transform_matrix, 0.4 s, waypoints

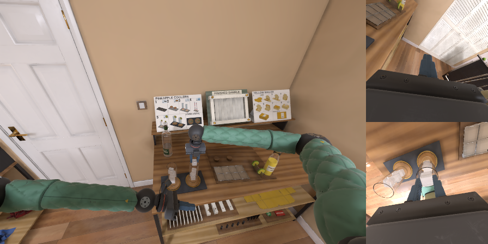R 644 -208 213, 0 0 -100, -15 -99 0, 28. L 406 -124 194, -22 -93 -30, -91 8 40, 0. Base. Camera 153 -23 801, 83 -19 -52, -22 -97 0
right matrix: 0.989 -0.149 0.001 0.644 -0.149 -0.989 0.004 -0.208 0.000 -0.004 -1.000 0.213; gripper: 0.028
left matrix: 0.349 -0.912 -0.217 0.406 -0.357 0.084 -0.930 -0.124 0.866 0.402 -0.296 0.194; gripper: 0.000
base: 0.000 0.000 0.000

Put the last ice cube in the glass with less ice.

right matrix: 0.989 -0.144 0.008 0.646 -0.144 -0.990 -0.002 -0.208 0.008 0.000 -1.000 0.216; gripper: 0.041
left matrix: 0.600 -0.784 -0.159 0.406 -0.226 0.024 -0.974 -0.124 0.767 0.620 -0.163 0.199
base: 0.000 0.000 -0.001
